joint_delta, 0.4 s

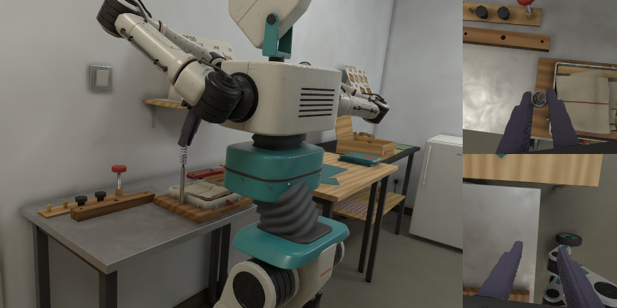R joints 122 106 -95 134 -77 115 -57, 235 -419 237, 0 0 -100, -100 3 0, 50. L joints 125 20 -102 130 -81 81 -57, 339 74 240, 33 10 -94, 29 -96 0, 21. Torso joints 360. Base. Camera -505 806 450, 65 -73 -21, -74 -67 7

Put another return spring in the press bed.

L483493483509471488518479
